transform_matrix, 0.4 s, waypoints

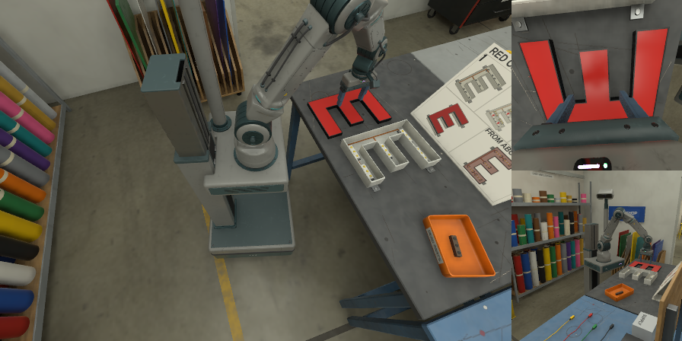R 443 197 58, 0 0 -100, -96 -28 0, 84. Base. Camera 75 -504 749, -2 50 -86, 100 -4 -5
matrix: 0.280 -0.960 -0.004 0.443 -0.960 -0.280 0.002 0.197 -0.003 0.003 -1.000 0.058; gripper: 0.084
base: 0.000 0.000 0.000

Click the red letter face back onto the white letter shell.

matrix: 0.280 -0.960 -0.002 0.443 -0.960 -0.280 0.002 0.198 -0.003 0.002 -1.000 0.016; gripper: 0.080
